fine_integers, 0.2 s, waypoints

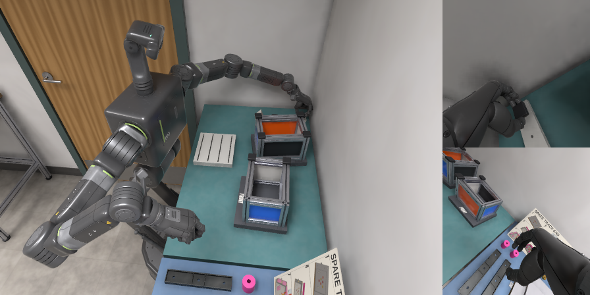R 301 -397 1173, 0 0 -100, 91 42 0, 43, tips 15 18 124, 24 75 126, 6 76 125, -10 40 66, -22 39 59. L 538 606 890, 1 0 -100, -96 -29 -1, 27, tips 15 -24 124, 23 -66 125, 6 -66 125, -9 -40 58, -21 -40 52. Base. Camera 548 -735 1904, -25 67 -70, 95 32 -3
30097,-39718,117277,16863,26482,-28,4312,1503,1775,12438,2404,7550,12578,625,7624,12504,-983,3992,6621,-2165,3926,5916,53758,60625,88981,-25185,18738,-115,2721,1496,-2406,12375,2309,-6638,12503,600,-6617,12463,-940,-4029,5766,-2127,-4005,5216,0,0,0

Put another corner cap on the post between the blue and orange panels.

30097,-39718,117277,16870,26492,-8,4310,1511,1807,12440,2403,7555,12576,624,7643,12599,-991,4052,6489,-2140,3920,5847,52811,60302,93981,-25149,18808,-205,1276,1761,-5035,11506,2152,-5231,12083,584,-5402,11977,-946,-4059,5733,-2101,-4023,5181,-4,2,9
